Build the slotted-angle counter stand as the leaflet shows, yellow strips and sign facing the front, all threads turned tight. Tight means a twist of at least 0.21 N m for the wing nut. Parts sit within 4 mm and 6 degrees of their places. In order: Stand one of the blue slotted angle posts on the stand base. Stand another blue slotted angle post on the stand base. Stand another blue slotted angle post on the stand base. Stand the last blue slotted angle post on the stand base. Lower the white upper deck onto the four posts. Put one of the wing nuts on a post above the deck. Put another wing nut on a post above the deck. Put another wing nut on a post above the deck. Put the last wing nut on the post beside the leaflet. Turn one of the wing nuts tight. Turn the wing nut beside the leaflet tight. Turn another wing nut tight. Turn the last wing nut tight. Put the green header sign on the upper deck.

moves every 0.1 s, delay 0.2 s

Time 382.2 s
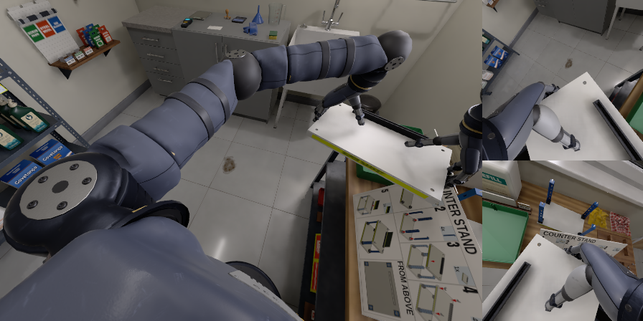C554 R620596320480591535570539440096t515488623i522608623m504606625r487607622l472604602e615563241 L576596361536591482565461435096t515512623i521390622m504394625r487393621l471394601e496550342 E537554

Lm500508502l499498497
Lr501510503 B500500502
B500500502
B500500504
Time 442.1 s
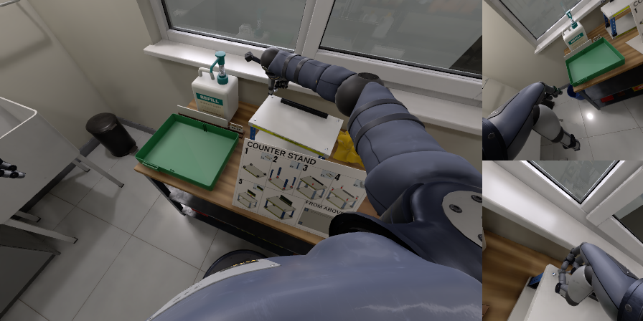C557 R535628425500600500558500582002t517534606i518557608m506545563r490543555l478542550e564565336 L369588286500600500482500402096t515512623i521396625m504394625r487393621l472396602e367548184 E480557

hold
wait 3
R500504500
R500508500
R500512500
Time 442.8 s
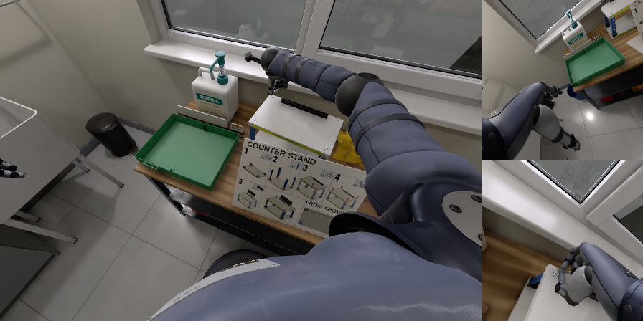C557 R535628425500600500558500582002t517534606i518557608m506545563r490543555l478542550e564565336 L369588286500600500482500402096t515512623i521396625m504394625r487393621l472396602e367548184 E480557

R500513500
R500511500
R500508500
R500505500
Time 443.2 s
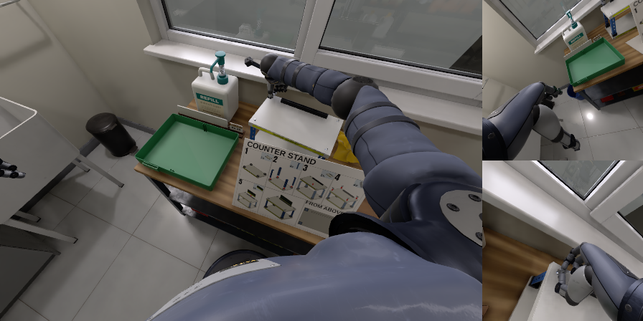C557 R535633425500600500558500582002t517534606i518557608m506545563r490543555l478542550e562568336 L369588286500600500482500402096t515512623i521396625m504394625r487393621l472396602e367548184 E480557

R500504499
hold
hold
hold
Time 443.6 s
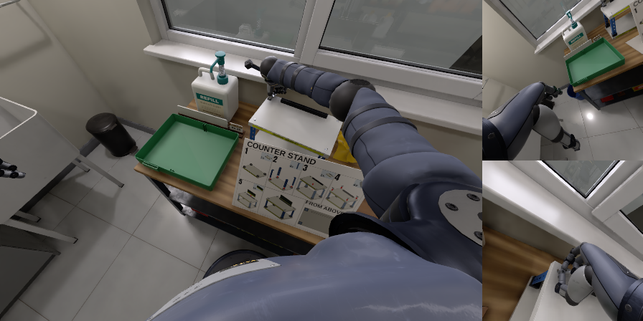C557 R535635425500600501558500582002t518534606i518557608m506545563r490543555l478542550e562569336 L369588286500600500482500402096t515512623i521396625m504394625r487393621l472396602e367548184 E480557

R500500500
R500499500
hold
R500498500
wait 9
Rt500503499i501495497
Rt500501500i500499500
Rt500499500i500501500
Rt500497501i500503500
Rt500496500i500504499
Rt500495499i499506499m500500502r500499502l500499501
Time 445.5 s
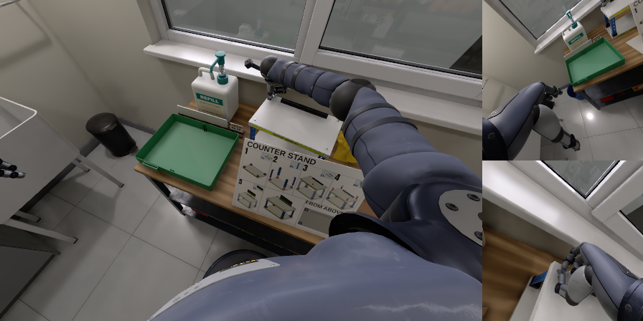C557 R535634425500600500558500582004t517533607i518558609m506545563r490543555l478542550e562568336 L369588286500600500482500402096t515512623i521396625m504394625r487393621l472396602e367548184 E480557

Rt500499499m500499506r500497503l501497503
Rm500498507r500498506l500499504
R500499500m500499507r500499504l501498504
R500496500m500500506r500500503l501499505
